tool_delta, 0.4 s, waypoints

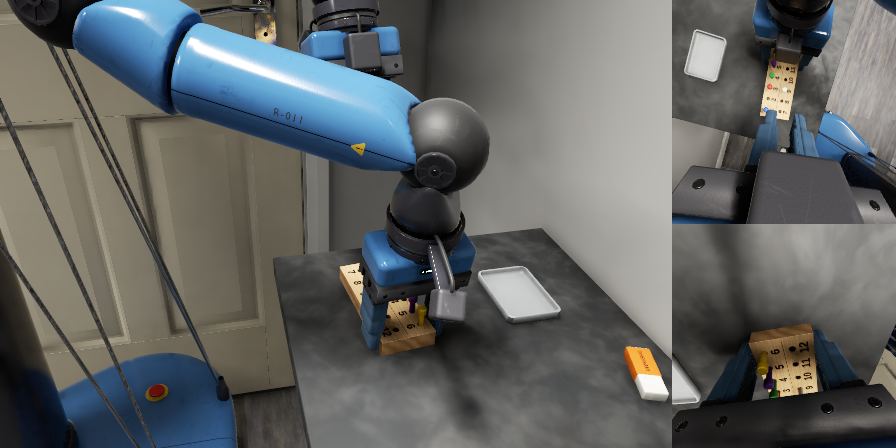R 72 400 457, -6 98 17, -95 0 -31, 60. L 30 248 564, 13 91 -40, -95 0 -31, 17. Camera 418, 0 52 86, 100 0 0

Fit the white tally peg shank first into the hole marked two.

R499500496500500500490 L503500502
